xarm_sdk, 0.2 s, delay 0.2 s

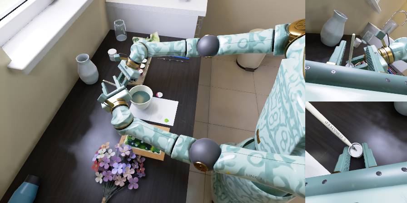R 789 -138 24, 45 47 -76, 72 -69 0, 28. L 786 -61 134, 58 -82 0, -77 -54 33, 46. Camera 490 400 696, 14 -58 -80, -97 -22 -1
right.set_servo_cartesian([788.6, -138.0, 24.2, -179.7, -40.8, 46.0])
right.set_gripper_position(219)
left.set_servo_cartesian([786.0, -60.9, 134.5, 90.6, -70.5, 34.6])
left.set_gripper_position(352)

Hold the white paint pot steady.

right.set_servo_cartesian([788.7, -137.9, 23.3, -179.8, -40.8, 46.0])
right.set_gripper_position(201)
left.set_servo_cartesian([776.3, -44.6, 136.0, 90.7, -70.5, 34.5])
